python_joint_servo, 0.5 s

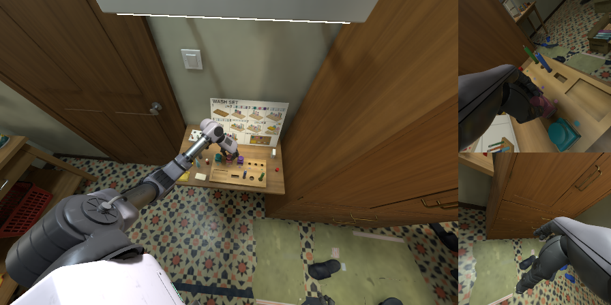R joints -41 21 129 5 -50 17, 270 -330 83, 0 0 -100, 100 0 0, 96, tips 15 -12 123, 26 105 124, 5 106 125, -16 106 122, -40 102 103. L joints 15 25 88 57 -87 -64, 496 340 102, 1 1 -100, -42 91 1, 20, tips 16 -29 124, 22 -64 125, 5 -65 125, -12 -42 56, -28 -40 51. Torso joints 539. Base. Head 45 60. Camera 207 48 856, 35 36 -87, 71 -70 0
right.servo_j([-0.720, 0.364, 2.246, 0.095, -0.868, 0.296])
right.gripper.move(0.096)
right.move_thumb(0.015, -0.012, 0.123)
right.move_index(0.026, 0.105, 0.124)
right.move_middle(0.005, 0.106, 0.125)
right.move_ring(-0.016, 0.106, 0.122)
right.move_little(-0.040, 0.102, 0.103)
left.servo_j([0.266, 0.433, 1.529, 1.002, -1.511, -1.112])
left.gripper.move(0.020)
left.move_thumb(0.016, -0.029, 0.124)
left.move_index(0.022, -0.064, 0.125)
left.move_middle(0.005, -0.065, 0.125)
left.move_ring(-0.012, -0.042, 0.056)
left.move_little(-0.028, -0.040, 0.051)
torso.move(0.539)
base.move(0.000, 0.000, 0.000)
head.move(0.790, 1.045)

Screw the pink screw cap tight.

right.servo_j([-0.718, 0.365, 2.246, 0.096, -0.870, 0.296])
left.servo_j([0.442, 0.386, 1.298, 1.012, -1.781, -1.536])
left.gripper.move(0.022)
left.move_thumb(0.016, -0.028, 0.124)
left.move_index(0.022, -0.065, 0.125)
left.move_middle(0.005, -0.066, 0.125)
left.move_ring(-0.012, -0.041, 0.056)
left.move_little(-0.027, -0.039, 0.052)
